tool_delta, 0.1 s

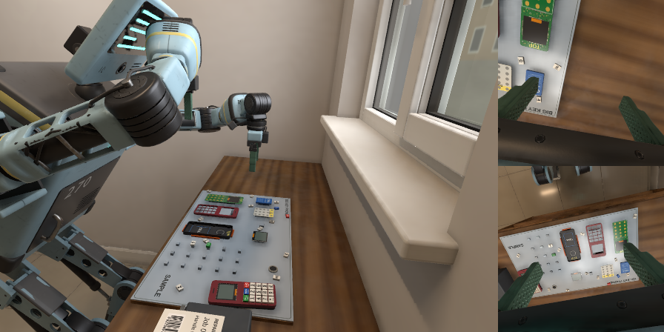R -173 149 756, 0 100 0, 10 0 99, 110. L 33 334 964, -1 100 0, 11 0 99, 110. Base. Camera 460, 2 34 94, 100 -4 0

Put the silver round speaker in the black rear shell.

R493495507500500502460 L500500500 B500500500
